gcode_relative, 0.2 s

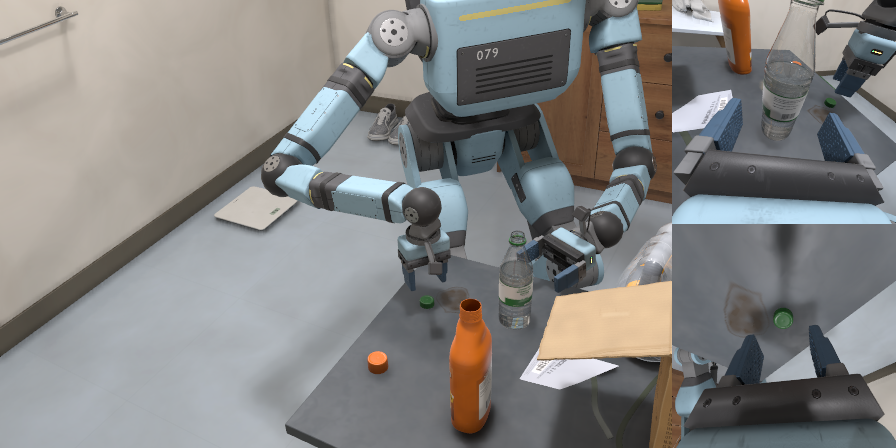R 535 -367 72, 1 0 -100, 10 -100 0, 58. L 624 -152 99, 31 -94 -14, -95 -31 0, 94. Camera 1666 -701 979, -83 12 -54, 21 97 -11

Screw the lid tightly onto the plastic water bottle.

T1 G91 G1 X-0.5 Y1.5 Z-24.8
T2 G91 G1 X6.7 Y-19.4 Z-1.8
